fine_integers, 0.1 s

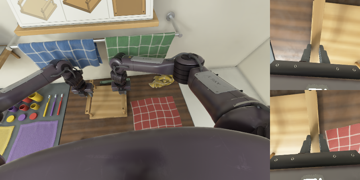R 482 24 900, 5 -1 -100, -7 -100 0, 21. L 494 248 901, 5 -1 -100, -6 -100 0, 21. Base. Head -8 60. Camera 123 -7 1556, 49 -7 -87, -14 -99 0
48237,2408,90038,31344,-1034,857,2111,49395,24843,90130,31334,-914,821,2114,0,0,0,-1384,10488

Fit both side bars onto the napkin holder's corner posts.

48247,2426,89804,31341,-895,847,1663,49408,24845,89896,31331,-925,825,1702,14,4,4,-1384,10486
